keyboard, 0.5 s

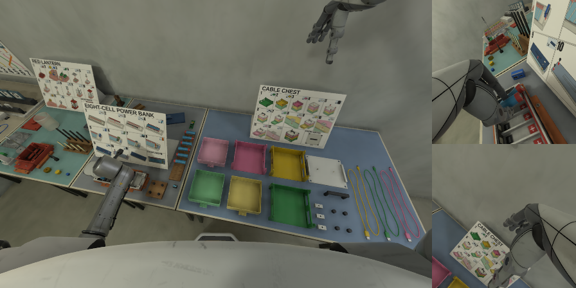R 301 232 499, 0 100 0, 1 0 100, 104, tips 9 -10 133, 25 112 135, 7 113 135, -11 113 131. L -552 747 342, -15 98 12, 97 17 -16, 5, tips 16 -35 134, 18 -64 135, 7 -49 68, -11 -46 60. Base. Camera 788, 0 82 57, 100 0 0

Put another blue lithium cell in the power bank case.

L> a1 f6 s2 k5 j1 x5 thumb 2 -1 0
